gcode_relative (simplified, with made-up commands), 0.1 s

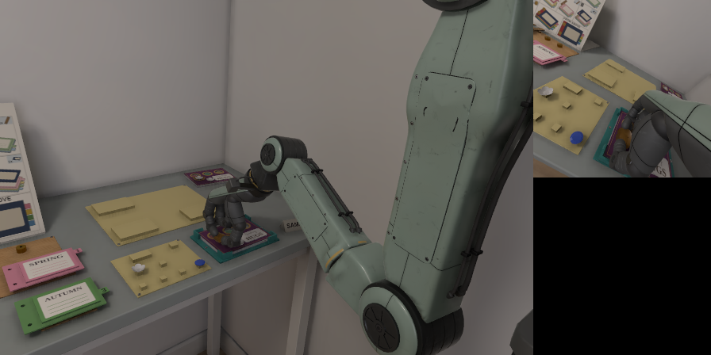R 506 14 19, -2 15 -99, 100 3 -2, 12, tips 23 34 129, 23 77 131, 8 52 81, -13 50 72. Base. Camera -110 393 461, 72 -58 -37, -60 -80 8

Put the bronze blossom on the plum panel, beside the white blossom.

G91 G1 X-0.3 Y-0.1 Z-2.1 A0.0 B0.3 C0.0 S0.0
